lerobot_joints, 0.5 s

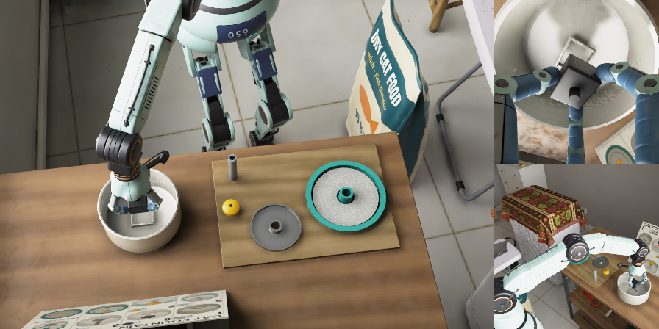R joints 40 58 51 6 65 -27, 497 -431 96, -1 1 -100, 97 -25 -1, 46, tips 0 -28 145, 29 16 146, -28 15 146. Torso joints 269. Base. Camera 1322 -460 1622, -47 17 -87, 37 93 -1
{"j1.pos": 39.8, "j2.pos": 57.8, "j3.pos": 51.5, "j4.pos": 5.9, "j5.pos": 65.2, "j6.pos": -27.3, "grip.pos": 32, "thumb_x.pos": 0.0, "thumb_y.pos": -28.2, "thumb_z.pos": 145.0, "index_x.pos": 28.6, "index_y.pos": 15.6, "index_z.pos": 146.2, "middle_x.pos": -28.2, "middle_y.pos": 14.9, "middle_z.pos": 146.3, "t1.pos": 269.0, "forward.pos": 0.0, "left.pos": 0.0, "turn_left.pos": 0.0}

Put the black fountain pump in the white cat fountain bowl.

{"j1.pos": 39.4, "j2.pos": 62.1, "j3.pos": 51.9, "j4.pos": 6.0, "j5.pos": 60.0, "j6.pos": -27.4, "grip.pos": 22, "thumb_x.pos": 0.0, "thumb_y.pos": -22.6, "thumb_z.pos": 143.4, "index_x.pos": 15.0, "index_y.pos": 10.4, "index_z.pos": 142.1, "middle_x.pos": -14.6, "middle_y.pos": 9.7, "middle_z.pos": 142.0, "t1.pos": 269.0, "forward.pos": 0.0, "left.pos": 0.0, "turn_left.pos": 0.0}
